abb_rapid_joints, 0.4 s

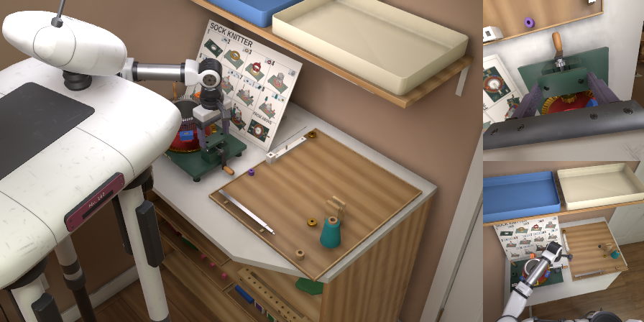R joints -68 102 85 125 77 87 47, 627 29 115, 0 0 -100, -97 25 0, 80. Torso joints 572. Base. Camera -428 -785 1179, 62 42 -66, 55 -84 -2
MoveAbsJ [-68.0,101.7,85.1,125.0,77.4,87.4,47.2], vmax, fine, tool0;
g_MoveTo 79.8;
Set_torso [571.5];
Set_base [0.0,0.0,0.0];

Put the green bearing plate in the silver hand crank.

MoveAbsJ [-68.0,101.1,86.3,125.4,78.7,86.6,47.0], vmax, fine, tool0;
g_MoveTo 69.8;
